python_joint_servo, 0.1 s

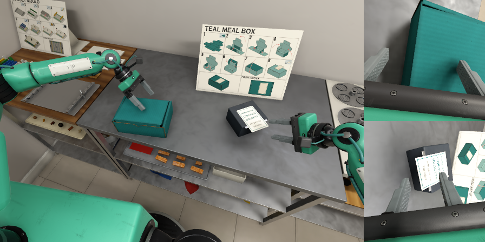R joints 121 102 -118 112 -61 57 -123, 490 -472 1000, 50 57 -65, 59 33 74, 46. L joints 90 32 -95 87 -56 63 -41, 608 26 950, -20 -59 -78, -97 2 24, 110. Torso joints 593. Base. Camera 103 -235 1521, 58 13 -80, 17 -99 -3
right.servo_j([2.118, 1.783, -2.066, 1.963, -1.072, 0.986, -2.155])
right.gripper.move(0.046)
left.servo_j([1.562, 0.554, -1.657, 1.520, -0.982, 1.107, -0.711])
left.gripper.move(0.110)
torso.move(0.593)
base.move(0.000, 0.000, 0.000)

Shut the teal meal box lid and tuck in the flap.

right.servo_j([2.077, 1.705, -2.141, 1.921, -1.033, 0.876, -2.216])
left.servo_j([1.587, 0.567, -1.680, 1.579, -1.068, 1.049, -0.693])
